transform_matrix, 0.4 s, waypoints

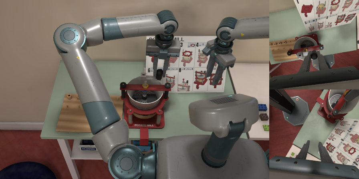R 512 -103 269, 0 0 -100, 90 43 0, 40. L 514 123 288, 0 1 -100, -1 -100 -1, 27. Base. Camera -299 214 1131, 65 1 -76, 3 -100 1
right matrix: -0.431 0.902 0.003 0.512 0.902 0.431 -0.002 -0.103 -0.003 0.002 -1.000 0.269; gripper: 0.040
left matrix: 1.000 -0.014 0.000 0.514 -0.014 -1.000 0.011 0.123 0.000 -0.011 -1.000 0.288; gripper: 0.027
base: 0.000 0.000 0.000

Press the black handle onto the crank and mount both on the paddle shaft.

right matrix: -0.431 0.902 0.003 0.512 0.902 0.431 -0.003 -0.102 -0.004 0.002 -1.000 0.269
left matrix: 1.000 0.022 0.004 0.516 0.022 -1.000 0.000 0.112 0.004 0.000 -1.000 0.278; gripper: 0.017
